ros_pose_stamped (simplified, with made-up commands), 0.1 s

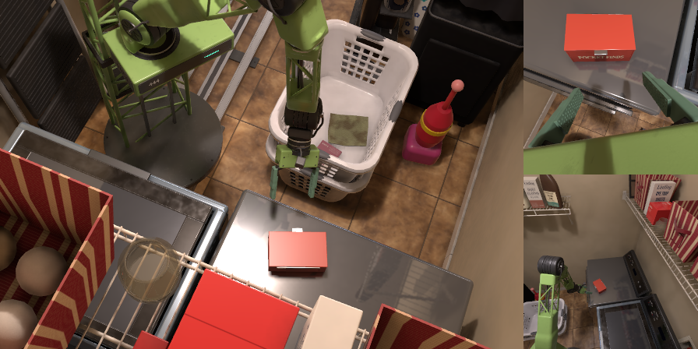R 719 81 80, 52 -41 -74, -40 -89 21, 104. Base. Camera 1232 -455 1801, -32 26 -91, 54 84 5
pose: {position: {x: 0.7192, y: 0.0813, z: 0.0800}, orientation: {x: 0.920, y: -0.159, z: 0.314, w: 0.171}}
gripper: {position: 0.1040}
base: {forward: 0.0000, left: 0.0000, turn_left: 0.000}

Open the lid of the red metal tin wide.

pose: {position: {x: 0.7308, y: 0.0831, z: 0.0846}, orientation: {x: 0.917, y: -0.122, z: 0.336, w: 0.178}}
base: {forward: -0.0001, left: 0.0002, turn_left: 0.000}
